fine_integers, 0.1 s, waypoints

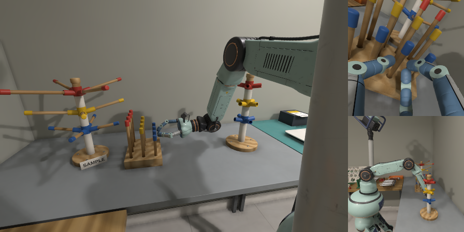R 535 286 93, 3 99 -12, 100 -3 0, 16, tips 0 -28 146, 8 5 146, -8 5 146. Base. Camera -135 335 401, 93 -16 -33, -18 -98 -2
53451,28609,9347,-13203,-12765,-11704,1583,0,-2824,14631,843,478,14646,-842,504,14629,0,0,0

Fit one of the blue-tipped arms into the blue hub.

53408,30648,9147,-13350,-12764,-11544,1615,0,-2819,14633,833,468,14648,-835,488,14631,25,-31,-2
